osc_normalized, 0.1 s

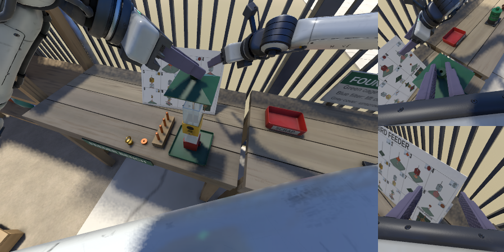R 636 -257 262, 78 11 -62, 14 -99 0, 88. L 424 -93 370, 20 -74 -64, -97 -26 0, 21. Base. Head -12 54. Camera 142 -16 541, 58 -12 -81, -21 -98 0

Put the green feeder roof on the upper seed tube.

[0.000, 0.000, 0.000, 0.000, 0.000, 0.000, -0.38, -0.003, 0.000, -0.012, 0.000, 0.000, 0.000, 1.00, 0.000, 0.000, 0.000, 0.000, 0.000]
